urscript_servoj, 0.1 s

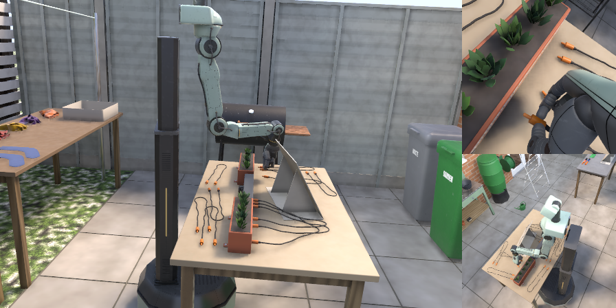R joints -8 3 90 9 -95 -69, 436 63 66, -18 -46 -87, 14 86 -48, 1, tips 22 41 129, 25 68 131, 8 54 75, -13 51 67. Torso joints 831. Base. Camera -34 -1981 803, 12 95 -30, 99 -11 5
servoj([-0.1432, 0.0572, 1.5708, 0.1625, -1.6651, -1.2032])
rq_move(254)
set_thumb([0.022, 0.041, 0.129])
set_index([0.025, 0.068, 0.131])
set_middle([0.008, 0.054, 0.075])
set_ring([-0.013, 0.051, 0.067])
set_torso([0.831])
set_base([0.000, 0.000, 0.0000])

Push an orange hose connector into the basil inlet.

servoj([-0.1327, 0.0301, 1.5337, 0.0615, -1.6323, -1.1986])
set_thumb([0.024, 0.049, 0.125])
set_index([0.026, 0.059, 0.126])
set_ring([-0.013, 0.050, 0.068])
set_base([0.000, 0.000, 0.0001])
